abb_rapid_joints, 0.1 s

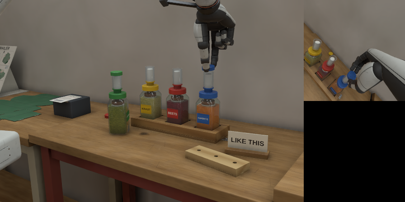R joints 62 35 70 25 66 -94, 530 -563 242, 11 -2 -99, 99 -9 11, 32, tips 21 37 176, 34 91 178, 9 90 178, -15 60 82, -31 58 75. Torso joints 518. Base. Camera -568 -696 393, 93 27 -24, 27 -96 -3
MoveAbsJ [61.5,35.2,69.5,25.5,65.5,-93.6], vmax, fine, tool0;
g_MoveTo 32.4;
Set_thumb [21.4,36.8,176.5];
Set_index [33.5,90.5,178.3];
Set_middle [9.0,90.5,178.2];
Set_ring [-14.6,59.8,81.7];
Set_little [-30.8,58.3,74.5];
Set_torso [517.5];
Set_base [0.0,0.0,0.0];

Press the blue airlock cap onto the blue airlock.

MoveAbsJ [63.2,33.6,74.6,34.3,62.9,-100.6], vmax, fine, tool0;
g_MoveTo 17.7;
Set_thumb [22.3,44.8,174.8];
Set_index [32.8,86.3,177.2];
Set_middle [8.9,86.6,177.0];
Set_ring [-15.0,60.2,81.3];
Set_little [-29.5,57.4,75.2];
Set_base [-0.1,0.0,0.0];
